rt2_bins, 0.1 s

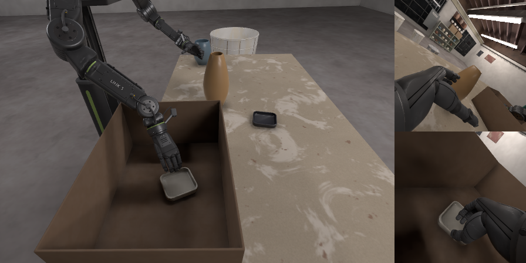R 416 -574 60, 8 2 -100, 56 -83 3, 23, tips 13 22 104, 17 57 106, 3 57 106, -11 58 102, -23 59 92. L 421 72 215, -11 -99 -9, -99 11 2, 81, tips 13 10 103, 18 -89 104, 3 -89 105, -11 -90 102, -24 -88 86. Camera 543 -1051 572, -8 78 -62, 100 7 -4

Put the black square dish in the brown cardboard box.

0 136 131 145 127 125 130 182 128 128 128 128 128 128 128 128 128 128 128 128 128 128 128 128 128 128 128 128 128 0 128 128 128 128 128 128 128 128 128 128 128 128 128 128 128
